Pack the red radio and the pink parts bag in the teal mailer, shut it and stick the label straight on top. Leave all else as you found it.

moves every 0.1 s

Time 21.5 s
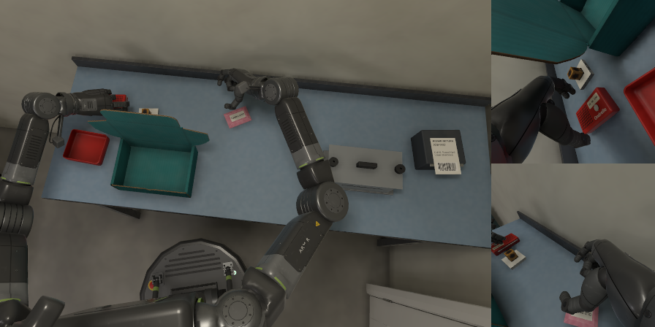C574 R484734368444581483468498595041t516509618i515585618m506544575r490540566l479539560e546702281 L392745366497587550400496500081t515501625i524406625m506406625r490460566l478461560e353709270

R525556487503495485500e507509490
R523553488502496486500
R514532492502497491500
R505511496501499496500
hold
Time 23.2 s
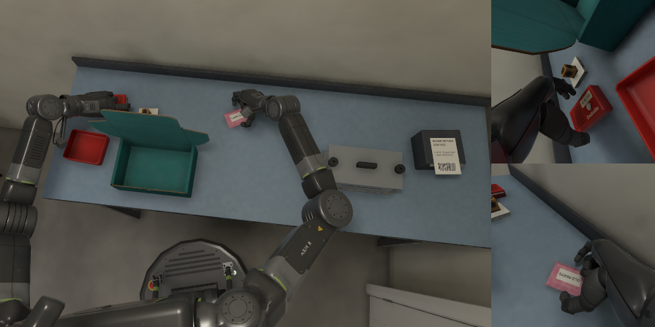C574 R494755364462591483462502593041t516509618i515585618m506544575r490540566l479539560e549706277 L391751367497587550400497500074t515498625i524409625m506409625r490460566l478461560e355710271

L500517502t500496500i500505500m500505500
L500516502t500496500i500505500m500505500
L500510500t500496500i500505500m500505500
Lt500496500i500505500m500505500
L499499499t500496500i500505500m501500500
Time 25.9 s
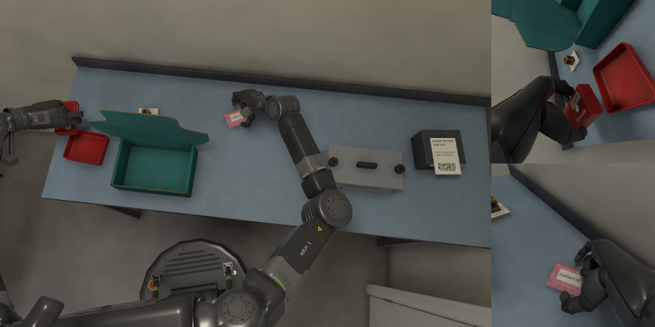C574 R493755364462591483462502593041t516509618i515585618m506544575r490540566l479539560e549706277 L361736351490586549401496488054t515488624i525420625m506418625r490457556l478458551e333709255

L463488479500496500500
L481494489
L496497497
hold
L501498499500499500500
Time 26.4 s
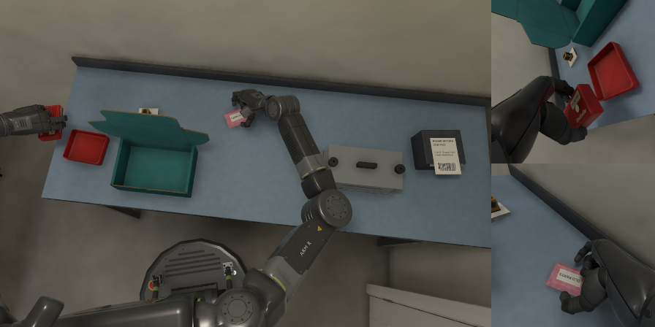C574 R493755364462591483462502593041t516509618i515585618m506544575r490540566l479539560e549706277 L354734347489586549401496485054t515488624i524420625m506418625r490457556l478458551e327708249

hold
hold
hold
R500501499
R499503499
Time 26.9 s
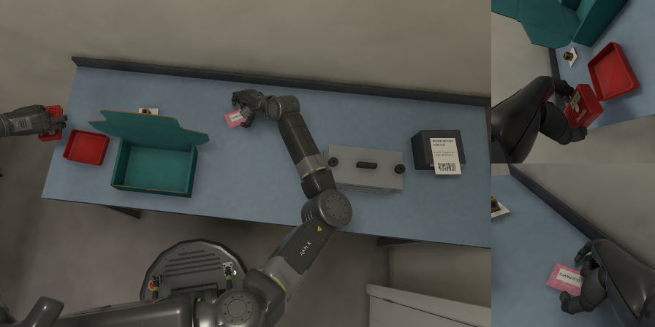C574 R493755364462591483462502593041t516509618i515585618m506544575r490540566l479539560e549706277 L354734347489586549401496484054t515488624i524420625m506418625r490457556l478458551e327708249

R499504499
R499504499500499500500
R499504499
R499504499
R500504499
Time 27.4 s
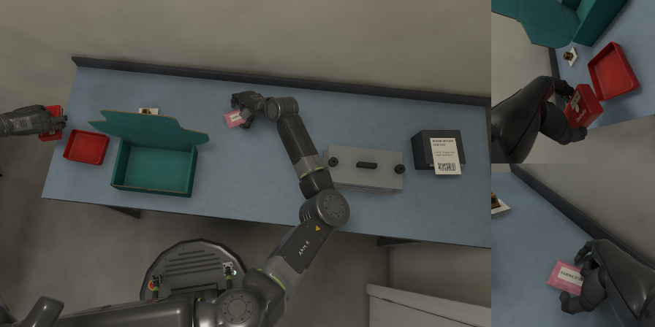C574 R493758363462591482461502592041t516509618i515585618m506544575r490540566l479539560e548707277 L354734347489586549401496484054t515488624i524420625m506418625r490457556l478458551e327708249

R500504499
R500504499
R500504499
R500504499
R500504499
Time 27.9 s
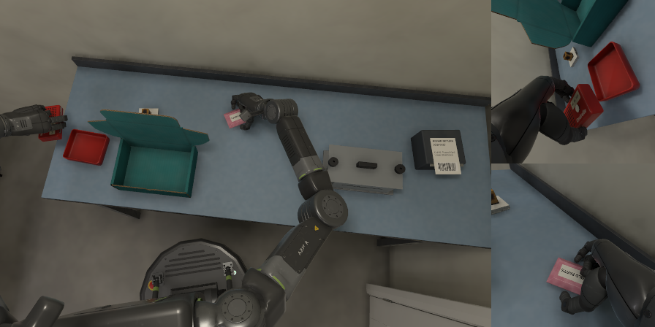C574 R493760364462591482461502592041t516509618i515585618m506544575r490540566l479539560e547708277 L354734347489586549401496484054t515488624i524420625m506418625r490457556l478458551e327708249

hold
R500499499t499500499 Lt502486499i498509499
hold
Ri499500500
hold
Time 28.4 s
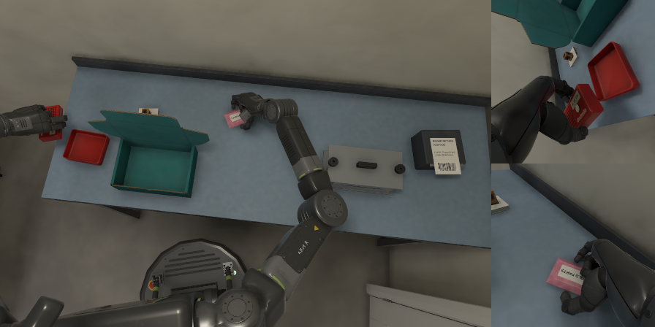C574 R493760364462591482461502592040t515509617i515585618m506544575r490540566l479539560e547709277 L354734347489586549401496484054t517488625i524420625m506418625r490457556l478458551e327708249

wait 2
R500500499
R500502498t500502497i500498496 Lt499485498
R499503498t500505492i500496492
R499503498t501505493i501495493
R498502499t501505494i501495494
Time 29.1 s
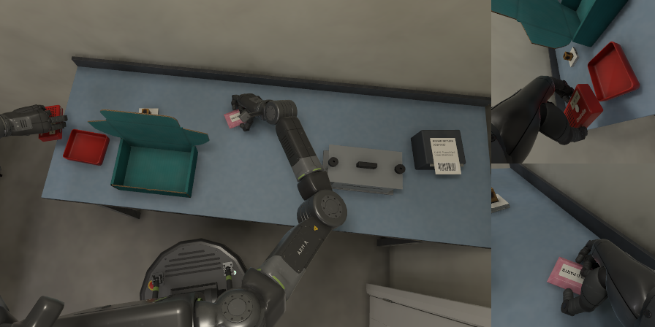C574 R492762363462591482461502592033t515514609i515580610m506544575r490540566l479539560e547709277 L354734347489586549401496484054t516488624i524420625m506418625r490457556l478458551e327708249

R498502498t501504497i501495497
Rt500501499i500500499
R499501498t500503500i500497501m500500499r500500499l500500499
R500502499t500504500i500496501m500500497r500500497l500500498
Rl500500497
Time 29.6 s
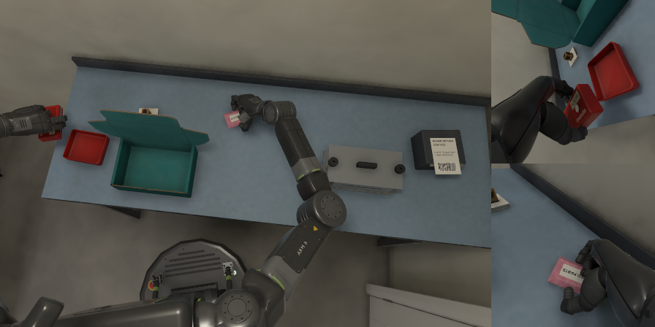C574 R492762363461591483462501592031t516515608i516578609m506544573r490540564l479539558e547709277 L354734347489586549401496484054t516488624i524420625m506418625r490457556l478458551e327708249

Rm500500497r500500497
Ri500497500m500500497r500501497l501501498
Rm500500497l500501498
hold
hold
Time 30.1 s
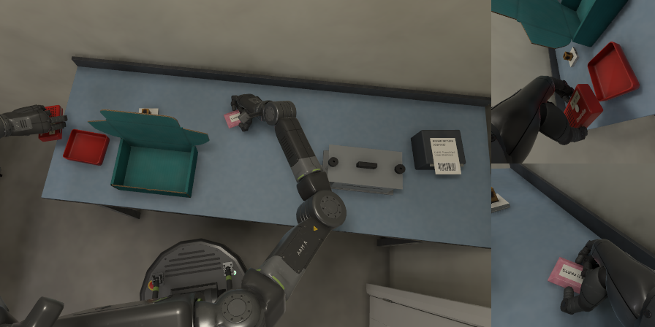C574 R492762363461591483462501592030t516516608i516577609m506544569r490541561l478540555e546710277 L354734347489586549401496484054t516488624i524420625m506418625r490457556l478458551e327708249

R500499498
R500496498
R500489499
R500481499t500504499r500500499
R500470499i501496499m500500499l501500499
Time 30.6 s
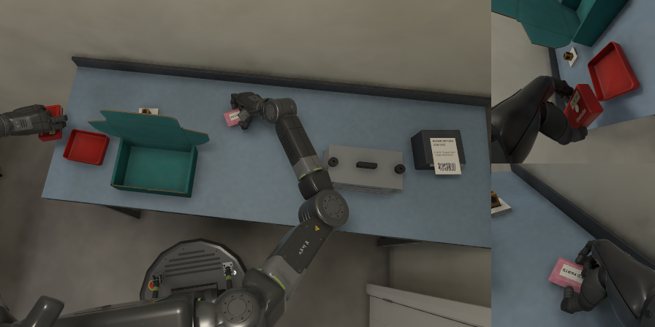C574 R492758363462591482461502592029t516517608i516578609m506544569r490541561l478540555e548708277 L354734347489586549401496484054t516488624i524420625m506418625r490457556l478458551e327708249

R500461499t500505499m500500498r500501498
R500449499i501495499m500500497l500500498
R500442499t500506499i501494499r500501498l500501498
R501438499m500501498r499501498e505475506
R500441499t500507498i500493498m500501498r499501498l500501498e503476507
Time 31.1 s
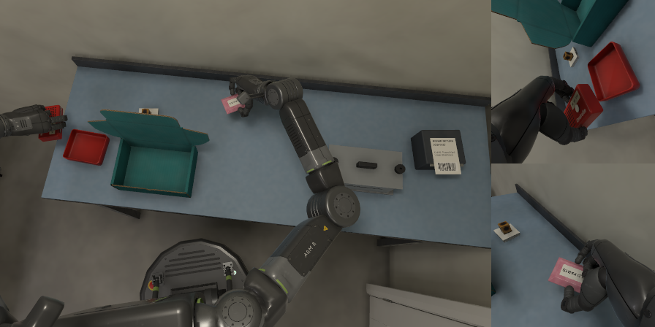C574 R492730363462591483462502592028t516517608i516577609m506545565r490542558l478541553e551698278 L354733347489586549401496484054t516488624i524420625m506418625r490457556l478458551e327708249

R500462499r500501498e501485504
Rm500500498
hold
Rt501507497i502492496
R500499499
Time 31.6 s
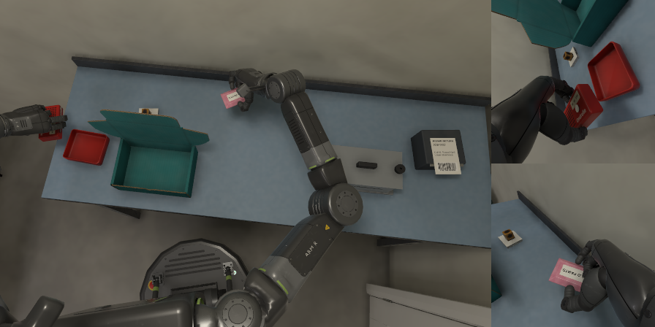C574 R492724363462591482462502592027t516518607i516576609m506545563r490543556l478542551e552695279 L354734347489586549401496484054t516488624i524420625m506418625r490457556l478458551e327708249

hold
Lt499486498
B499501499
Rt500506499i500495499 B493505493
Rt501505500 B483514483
